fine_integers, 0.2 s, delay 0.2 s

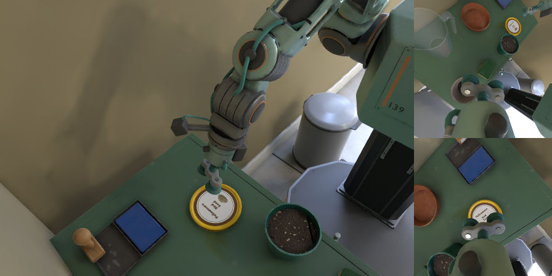R 546 -243 103, 35 -8 -93, -41 -91 -8, 40. L 525 176 233, 12 -47 -87, -87 -47 13, 40. Camera 770 14 639, -42 -48 -77, -71 70 -5
54590,-24340,10314,30123,-6781,5693,4000,52525,17613,23258,23700,-13662,4919,4000

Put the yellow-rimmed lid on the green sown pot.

54695,-23126,4101,29817,-6566,4663,4000,52529,17584,23262,23697,-13664,4914,4000
